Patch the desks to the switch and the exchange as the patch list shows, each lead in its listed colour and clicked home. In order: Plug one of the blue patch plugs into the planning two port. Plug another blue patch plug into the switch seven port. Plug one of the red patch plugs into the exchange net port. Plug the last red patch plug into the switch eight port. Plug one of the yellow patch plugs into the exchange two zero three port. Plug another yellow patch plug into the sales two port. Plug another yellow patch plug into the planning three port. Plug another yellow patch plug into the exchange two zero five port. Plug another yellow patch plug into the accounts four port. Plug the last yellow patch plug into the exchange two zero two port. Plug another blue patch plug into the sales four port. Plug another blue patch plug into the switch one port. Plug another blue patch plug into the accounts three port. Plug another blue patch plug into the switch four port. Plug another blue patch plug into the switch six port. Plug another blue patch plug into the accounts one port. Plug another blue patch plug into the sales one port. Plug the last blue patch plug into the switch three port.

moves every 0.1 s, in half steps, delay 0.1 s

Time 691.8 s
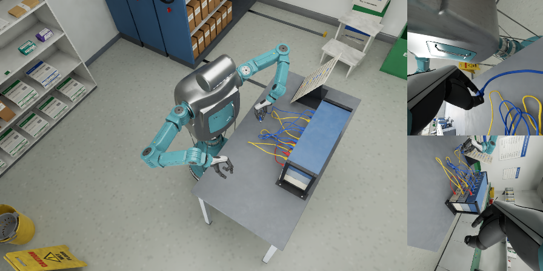C558 R502834398540576449579499561015t515526624i515568626m506544574e404827424 L562885516504587451600500508001t516464624i516441626m506455563e597832607

L544478500500462500500
L546478499500460500500
L547480498500460500500
L547482498500462500500
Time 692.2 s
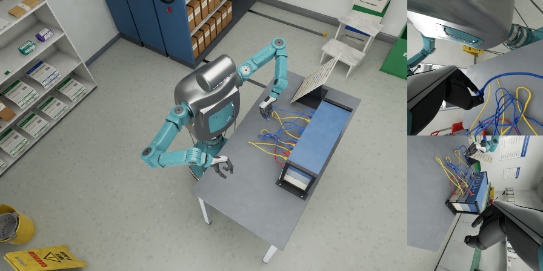C558 R502834398540576449579499561015t515526624i515568626m506544574e404827424 L572881516518587455593500536001t516464624i516441626m506455563e591827614

L551482496500462500500e482492522
L559484494500460500500
L564486491500460500500
L566488487500462500500
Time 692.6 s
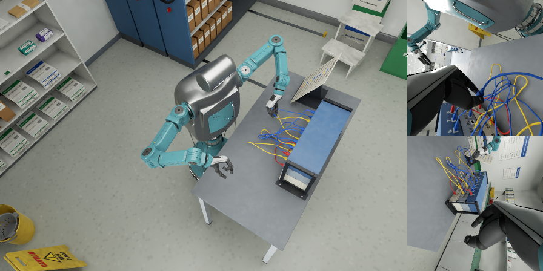C558 R502834398540576449579499561015t515526624i515568626m506544574e404827424 L584877515529588462579500561001t516464624i516441626m506455563e589825616

L571490482500462500500
L578492476500462500500
L584494470500466500500
L583496468500478500500t501484494i503517494
